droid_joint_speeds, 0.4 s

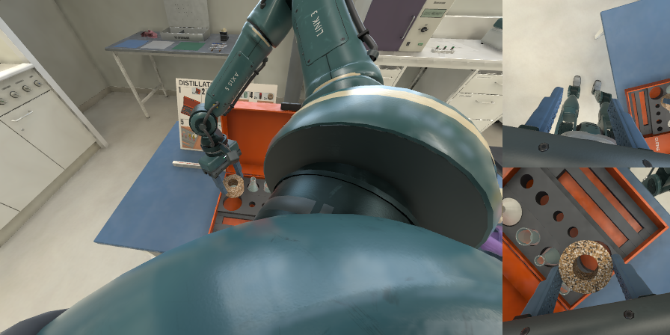R joints -49 135 18 123 -65 53 47, 300 -280 136, -30 1 -95, 4 100 0, 65. L joints 126 34 -89 109 -60 99 -103, 360 104 434, 9 1 -100, 0 -100 -1, 60. Torso joints 497. Base. Head -55 50. Camera 74 -63 570, 37 -53 -77, -82 -57 0

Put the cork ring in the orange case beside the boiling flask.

[-0.35, 0.11, 0.00, -0.13, -0.14, -0.25, 0.06, 0.45, 0.00, 0.00, 0.00, 0.00, 0.00, 0.00, 0.00, 0.45, 0.000, 0.000, 0.000, 0.000, 0.00, 0.00]
